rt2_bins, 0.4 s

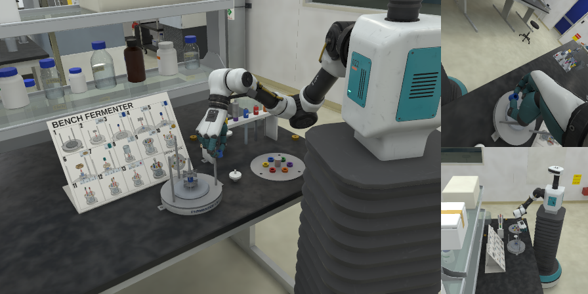R 365 -219 170, -8 3 -100, 61 80 -2, 5, tips 17 32 106, 18 60 108, 7 45 63, -10 43 56, -22 42 51. Base. Camera 495 752 710, -12 -88 -46, -99 16 -4

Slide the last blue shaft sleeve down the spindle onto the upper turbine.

0 82 129 73 127 122 159 255 128 128 128 128 128 128 128 128 128 128 128 128 128 128 128 128 128 128
